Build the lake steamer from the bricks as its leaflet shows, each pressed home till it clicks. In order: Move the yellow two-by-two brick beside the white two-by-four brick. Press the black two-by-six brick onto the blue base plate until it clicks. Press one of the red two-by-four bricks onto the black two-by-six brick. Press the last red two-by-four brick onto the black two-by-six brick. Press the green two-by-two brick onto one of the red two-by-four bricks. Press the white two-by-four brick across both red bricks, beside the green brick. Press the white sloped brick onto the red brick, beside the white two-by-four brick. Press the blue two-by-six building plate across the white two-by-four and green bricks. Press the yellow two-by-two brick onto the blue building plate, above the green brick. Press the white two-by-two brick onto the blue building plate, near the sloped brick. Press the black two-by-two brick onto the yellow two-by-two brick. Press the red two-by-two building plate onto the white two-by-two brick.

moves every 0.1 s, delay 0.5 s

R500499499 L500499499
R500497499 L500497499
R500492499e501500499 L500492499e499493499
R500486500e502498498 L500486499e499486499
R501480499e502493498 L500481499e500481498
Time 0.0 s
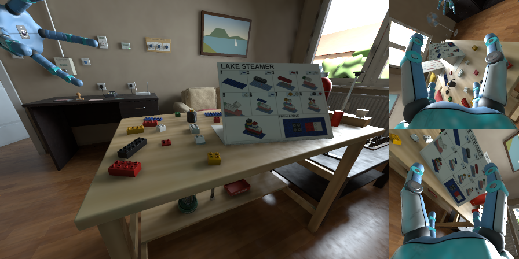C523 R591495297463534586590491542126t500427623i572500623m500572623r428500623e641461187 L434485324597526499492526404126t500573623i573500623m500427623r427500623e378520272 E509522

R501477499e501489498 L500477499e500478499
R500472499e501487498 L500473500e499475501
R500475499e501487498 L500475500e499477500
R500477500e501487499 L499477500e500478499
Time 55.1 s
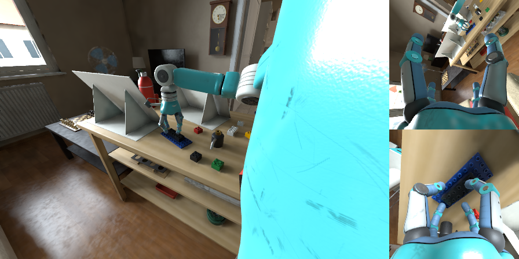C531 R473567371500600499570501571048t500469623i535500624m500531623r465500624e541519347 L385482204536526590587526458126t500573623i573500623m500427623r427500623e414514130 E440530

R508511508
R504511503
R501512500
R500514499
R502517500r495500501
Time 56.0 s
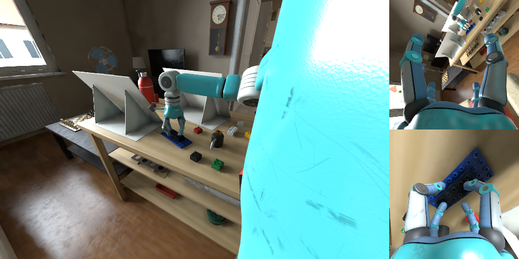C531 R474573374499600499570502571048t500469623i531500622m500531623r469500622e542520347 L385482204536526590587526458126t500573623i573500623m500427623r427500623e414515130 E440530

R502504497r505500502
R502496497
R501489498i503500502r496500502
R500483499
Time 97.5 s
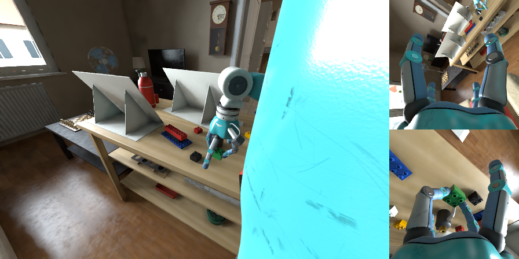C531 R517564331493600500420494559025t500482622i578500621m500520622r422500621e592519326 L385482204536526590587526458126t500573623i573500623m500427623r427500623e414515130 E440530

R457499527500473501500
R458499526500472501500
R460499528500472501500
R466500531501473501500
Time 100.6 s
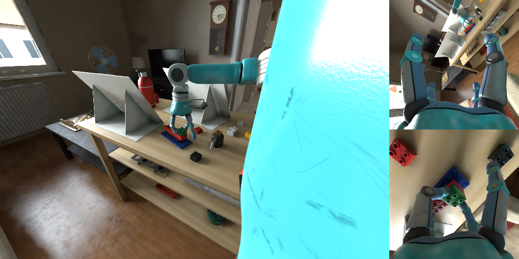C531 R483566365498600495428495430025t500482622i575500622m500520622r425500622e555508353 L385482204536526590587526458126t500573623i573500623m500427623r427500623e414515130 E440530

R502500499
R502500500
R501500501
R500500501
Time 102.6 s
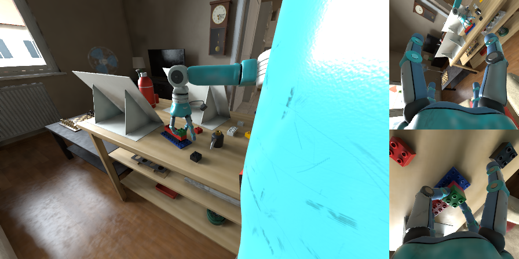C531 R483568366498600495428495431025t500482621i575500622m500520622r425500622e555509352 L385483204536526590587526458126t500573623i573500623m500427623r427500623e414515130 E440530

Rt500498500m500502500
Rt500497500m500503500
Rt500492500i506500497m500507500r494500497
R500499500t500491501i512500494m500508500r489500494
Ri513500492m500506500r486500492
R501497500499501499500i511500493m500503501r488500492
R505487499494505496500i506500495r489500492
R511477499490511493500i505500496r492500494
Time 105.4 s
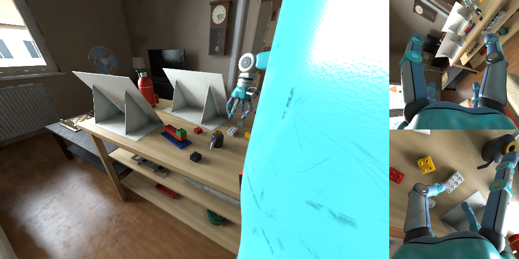C531 R547561389488598486418498557047t500470623i592500612m500530623r405500610e595495339 L385483204536526590587526458126t500573623i573500623m500427623r427500623e414515130 E440530

Ri504500497
hold
Ri498500501
Ri494500504
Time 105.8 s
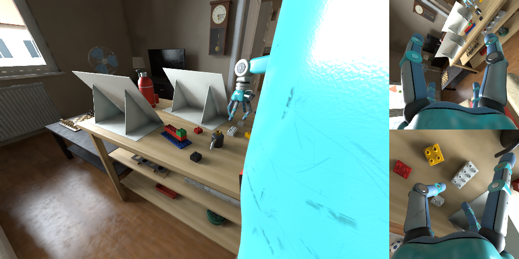C531 R549565395497599485420506560047t500470623i590500614m500530623r405500610e589496343 L385483204536526590587526458126t500573623i573500623m500427623r427500623e414515130 E440530

Ri487500509
Ri486500508
Ri488500507
Ri494500503
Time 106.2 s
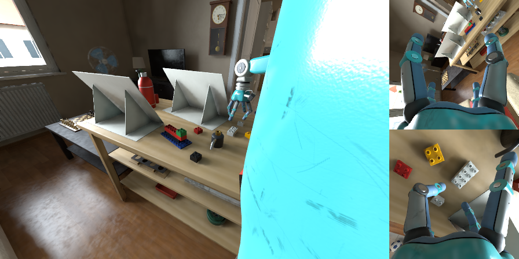C531 R549565395497599485420506560047t500470623i592500612m500530623r405500610e589496343 L385483204536526590587526458126t500573623i573500623m500427623r427500623e414515130 E440530

Ri495500502
Ri496500501
Ri496500501
Ri496500501
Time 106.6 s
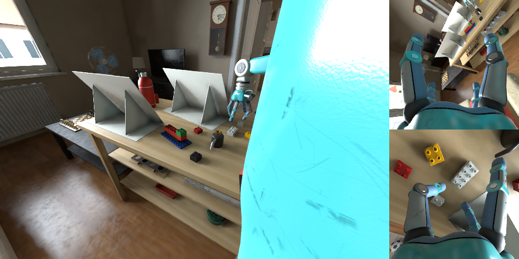C531 R549565395497599485420506560047t500470623i580500620m500530623r405500610e589496343 L385483204536526590587526458126t500573623i573500623m500427623r427500623e414515130 E440530

Ri495500501
Ri495500501
Ri495500501
Ri496500500
Ri493500501
Ri493500501
Ri493500501
Ri494500500
Ri495500500
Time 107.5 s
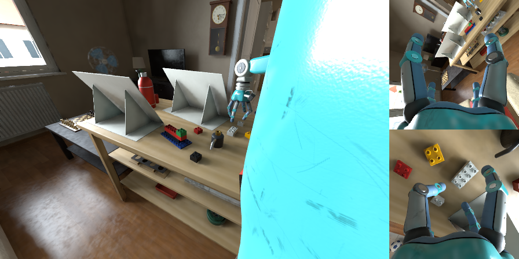C531 R549565395497599485420506560047t500470623i566500625m500530623r405500609e589496343 L385483204536526590587526458126t500573623i573500623m500427623r427500623e414515130 E440530

Ri495500499
Ri495500499
Ri495500499
Ri495500499
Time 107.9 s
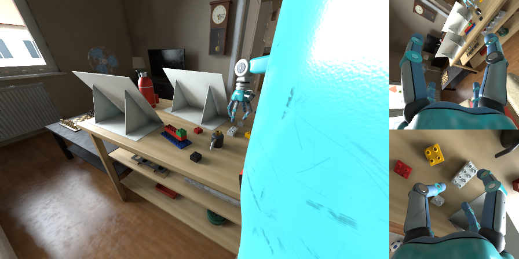C531 R549565395497599485420506560047t500470623i559500626m500530623r405500609e589496343 L385483204536526590587526458126t500573623i573500623m500427623r427500623e414515130 E440530

Ri495500499
Ri496500499
hold
R498501496
R493504490
R489509485500499500500
R487514481500498500500
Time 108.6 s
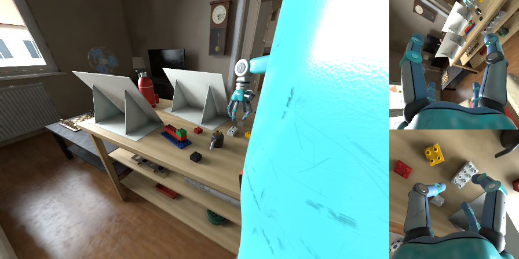C531 R549565395497599485420506560047t500470623i548500624m500530623r405500609e589496343 L385483204536526590587526458126t500573623i573500623m500427623r427500623e414515130 E440530

R489518484
R494521492
R498519498
R501515499
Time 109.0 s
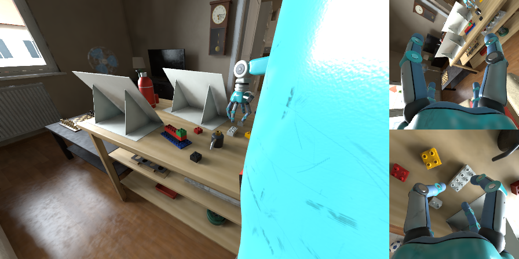C531 R547567392497599485420506559047t500470623i547500623m500530623r405500609e590497343 L385483204536526590587526458126t500573623i573500623m500427623r427500623e414515130 E440530

R501509499
R501506500
R501503501
hold
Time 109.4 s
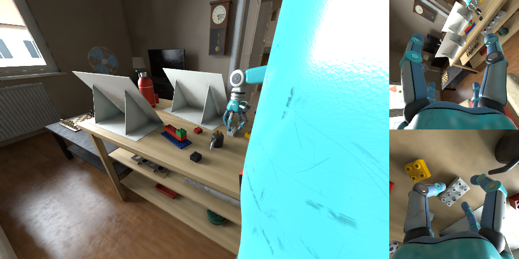C531 R543575387497599485419506558047t500470623i547500623m500530623r405500609e589501341 L385483204536526590587526458126t500573623i573500623m500427623r427500623e414515130 E440530

hold
R501503500
R501504500
R501504500
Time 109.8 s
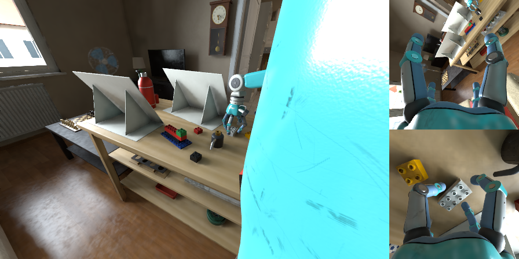C531 R543578387498599487419506559047t500470623i547500623m500530623r401500606e589504341 L385483204536526590587526458126t500573623i573500623m500427623r427500623e414515130 E440530

hold
hold
Rt500507501m500491500
Rt500510501m500493502
Rt500509500m500493501
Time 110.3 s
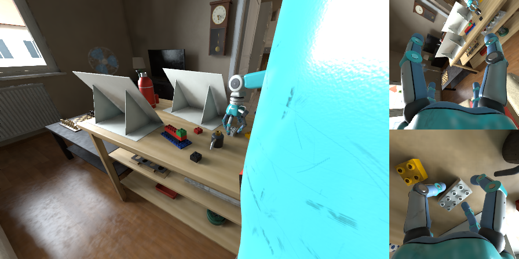C531 R543579387498599488419506559047t500470623i547500623m500530623r400500605e588504341 L385483204536526590587526458126t500573623i573500623m500427623r427500623e414515130 E440530

Rm500493501
Rm500491499
Rm500491499
Rt500502500m500491499
Rt500504499m500490498
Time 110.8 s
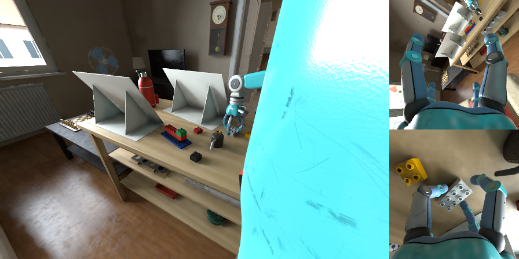C531 R543579388498599488419506559033t500478624i547500623m500524625r400500605e588504341 L385483204536526590587526458126t500573623i573500623m500427623r427500623e414515130 E440530

Rt500506499m500490498
Rt500508497
Rt500510496
Rt500511495
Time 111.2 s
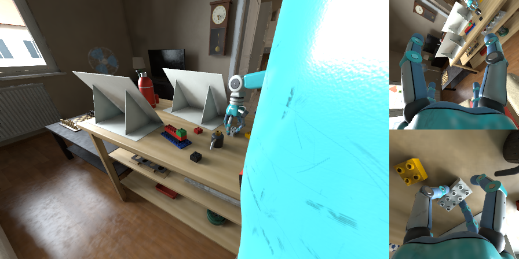C531 R543579388498599488419506559028t500478624i547500623m500520625r400500605e588504341 L385483204536526590587526458126t500573623i573500623m500427623r427500623e414515130 E440530

R502503499
R505503494
R509503487
R513503480
R515503476
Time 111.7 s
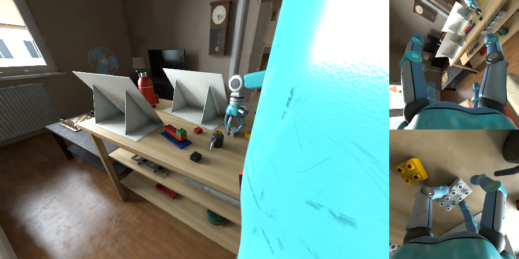C531 R543579388498599488419506559027t500479624i547500623m500519627r400500605e588504341 L385483204536526590587526458126t500573623i573500623m500427623r427500623e414515130 E440530

R515503477t500499500
R513503479
R510503484
R508503488t500504499m500493497r504500505
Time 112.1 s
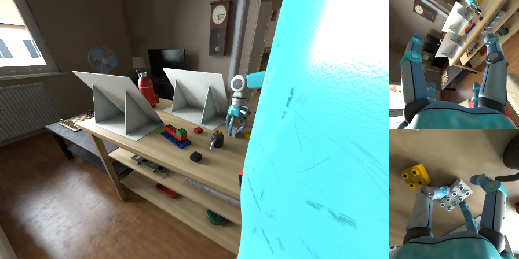C531 R545579384498599488419505558027t500480623i547500623m500521627r400500604e591503339 L385483204536526590587526458126t500573623i573500623m500427623r427500623e414515130 E440530

Rt500508498m500494498r505500505
Rt500511497
hold
hold
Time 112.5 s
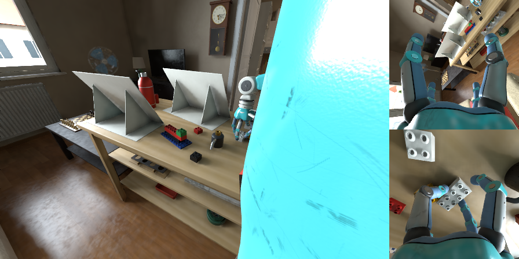C531 R550579376498599488419505558028t500477624i547500623m500518626r399500604e598501334 L385483204536526590587526458126t500573623i573500623m500427623r427500623e414515130 E440530

Rt500502499m500495498r503500503
Rt500500499m500498500r501500502
Rt500499500m500501500r500500501
Rt500498500m500502500r500500501
Rt500497500m500503499
